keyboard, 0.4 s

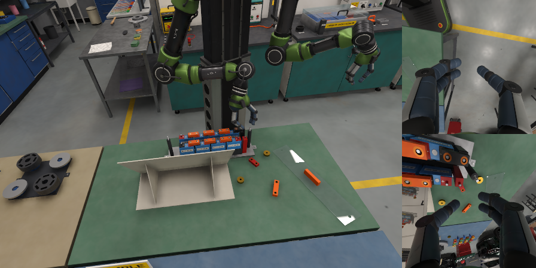R 156 669 759, 31 93 -20, 90 -22 39, 33, tips 0 -26 146, 12 25 147, -12 25 146. L 692 593 941, 0 100 0, 99 0 16, 29, tips 0 24 145, 12 -22 146, -12 -22 146. Base. Camera 859, -5 69 73, 100 7 0

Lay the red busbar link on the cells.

R> d6 r1 s14 i3 e14 l7 x1
